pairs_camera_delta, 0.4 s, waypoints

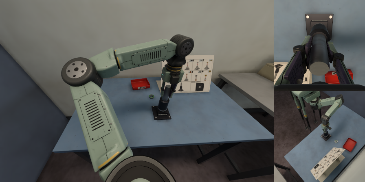R 164 13 508, 0 75 66, -100 3 -4, 30. Base. Camera 1328, 0 -75 -66

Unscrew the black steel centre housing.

position x=+0 y=+1 z=-1 rotation rx=+0.0 ry=-42.0 rz=-36.9 grip=-30 | base forward=+0 left=+0 turn_left=+0.0
